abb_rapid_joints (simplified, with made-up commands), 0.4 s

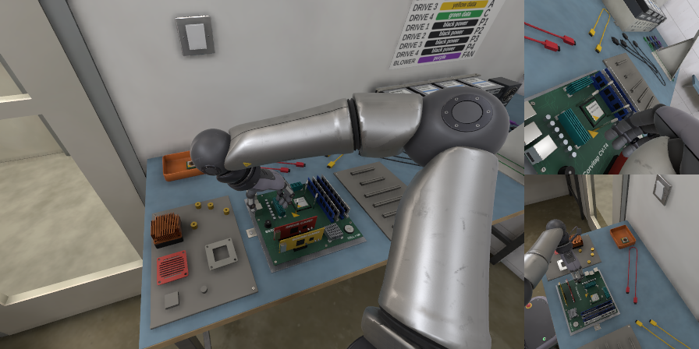R joints 146 41 42 116 104 103 -33, 411 -222 88, -1 0 -100, -7 -100 0, 51, tips 12 8 104, 17 71 106, 3 71 105, -11 72 102. Torso joints 652. Base. Head -30 42. Camera 123 -44 476, 64 -37 -67, -50 -87 0
MoveAbsJ [145.8,41.4,42.3,116.0,104.5,103.1,-33.5], v10, fine, tool0;
g_MoveTo 51.0;
Set_thumb [12.3,7.7,104.5];
Set_index [17.3,71.5,105.7];
Set_middle [3.3,71.1,105.3];
Set_ring [-10.8,71.9,102.2];
Set_torso [652.2];
Set_base [0.0,0.0,0.0];
Set_head [-30.1,42.0];

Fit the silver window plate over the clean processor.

MoveAbsJ [141.0,24.2,37.1,96.1,143.1,103.9,9.9], v200, fine, tool0;
g_MoveTo 50.8;
Set_thumb [12.4,7.5,103.8];
Set_index [17.3,71.9,105.5];
Set_middle [3.3,70.9,105.3];
Set_ring [-10.8,71.5,102.1];
Set_base [-0.1,-0.1,0.0];
Set_head [-30.2,42.0];
